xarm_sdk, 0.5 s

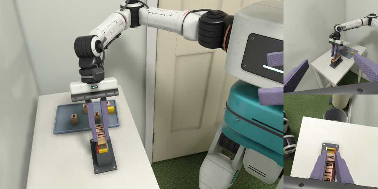R 414 -357 108, 18 31 -93, 86 -51 0, 23. L 314 12 415, 26 -89 -37, -96 -28 0, 128. Base. Camera 719 105 614, -60 -58 -55, -70 72 0
right.set_servo_cartesian([413.6, -357.5, 107.8, -179.9, -20.8, 59.1])
right.set_gripper_position(151)
left.set_servo_cartesian([314.0, 11.9, 415.1, 179.5, -68.5, -73.3])
left.set_gripper_position(850)
base.move(0.0, 0.0, 0.0)

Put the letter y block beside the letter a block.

right.set_servo_cartesian([413.0, -358.3, 90.5, -180.0, -20.8, 59.1])
right.set_gripper_position(2)
left.set_servo_cartesian([313.9, 12.0, 415.1, 179.5, -68.6, -73.3])
base.move(0.0, 0.1, 0.0)
